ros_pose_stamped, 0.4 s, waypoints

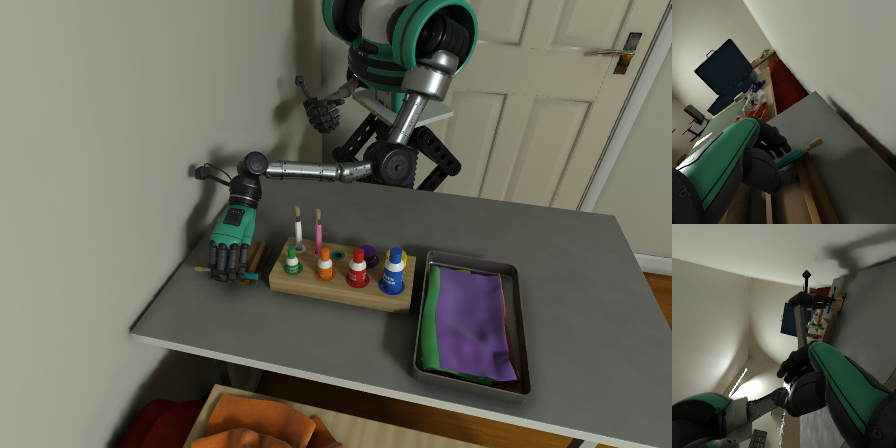R 216 53 195, -39 78 48, 85 51 -14, 18, tips 15 30 125, 21 63 125, 4 63 125, -13 63 121, -28 66 110. L 618 363 25, 18 13 -98, -57 -79 -21, 23, tips 15 -28 125, 21 -66 126, 4 -66 125, -13 -66 121, -27 -69 109. Base. Camera 685 1016 630, -35 -71 -61, -90 43 1
right_pose: {position: {x: 0.2156, y: 0.0532, z: 0.1955}, orientation: {x: -0.301, y: -0.411, z: -0.392, w: 0.766}}
right_gripper: {position: 0.0180}
right_thumb: {thumb_x: 0.0150, thumb_y: 0.0301, thumb_z: 0.1246}
right_index: {index_x: 0.0209, index_y: 0.0634, index_z: 0.1250}
right_middle: {middle_x: 0.0042, middle_y: 0.0628, middle_z: 0.1252}
right_ring: {ring_x: -0.0126, ring_y: 0.0633, ring_z: 0.1213}
right_little: {little_x: -0.0276, little_y: 0.0659, little_z: 0.1095}
left_pose: {position: {x: 0.6176, y: 0.3632, z: 0.0251}, orientation: {x: -0.945, y: 0.309, z: -0.065, w: 0.089}}
left_gripper: {position: 0.0228}
left_thumb: {thumb_x: 0.0152, thumb_y: -0.0279, thumb_z: 0.1247}
left_index: {index_x: 0.0210, index_y: -0.0658, index_z: 0.1257}
left_middle: {middle_x: 0.0040, middle_y: -0.0657, middle_z: 0.1254}
left_ring: {ring_x: -0.0126, ring_y: -0.0663, ring_z: 0.1214}
left_little: {little_x: -0.0275, little_y: -0.0687, little_z: 0.1089}
base: {forward: 0.0000, left: 0.0000, turn_left: 0.000}

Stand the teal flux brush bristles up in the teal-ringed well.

right_thumb: {thumb_x: 0.0150, thumb_y: 0.0302, thumb_z: 0.1246}
right_index: {index_x: 0.0213, index_y: 0.0638, index_z: 0.1251}
right_ring: {ring_x: -0.0126, ring_y: 0.0627, ring_z: 0.1213}
right_little: {little_x: -0.0280, little_y: 0.0651, little_z: 0.1095}
left_pose: {position: {x: 0.6177, y: 0.3632, z: 0.0238}, orientation: {x: -0.945, y: 0.309, z: -0.065, w: 0.089}}
left_gripper: {position: 0.0163}
left_thumb: {thumb_x: 0.0152, thumb_y: -0.0326, thumb_z: 0.1246}
left_index: {index_x: 0.0210, index_y: -0.0613, index_z: 0.1257}
left_middle: {middle_x: 0.0040, middle_y: -0.0622, middle_z: 0.1254}
left_ring: {ring_x: -0.0126, ring_y: -0.0628, ring_z: 0.1214}
left_little: {little_x: -0.0275, little_y: -0.0652, little_z: 0.1089}
